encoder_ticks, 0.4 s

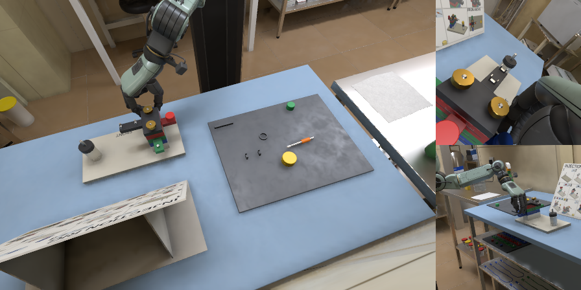R joints -3 -1 101 -32 -81 60, 532 -72 79, 0 0 -100, 54 -84 0, 15, tips 20 36 148, 31 72 149, 7 70 149, -13 51 69. Torso joints 840. Base. Camera 936 246 600, -51 -14 -85, -20 98 -4
2013,2034,3200,1686,1123,2734,15,20,36,148,31,72,149,7,70,149,-13,51,69,840,0,0,2048

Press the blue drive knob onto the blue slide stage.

2013,2034,3179,1686,1138,2743,0,24,73,134,28,54,143,7,54,141,-13,52,68,839,0,0,2048
